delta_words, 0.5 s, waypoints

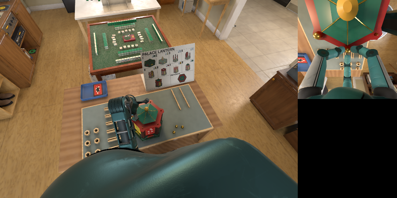R -98 686 332, 0 100 0, -26 0 -97, 18, tips 0 -16 152, 16 9 152, -15 9 152. Base. Head -37 57. Camera 893, 0 84 54, 100 0 0

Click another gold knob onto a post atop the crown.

R right 50 up 50 near 40 tipnear 1 cw 10 open 10t500495500i503502500m496503500 B500500499
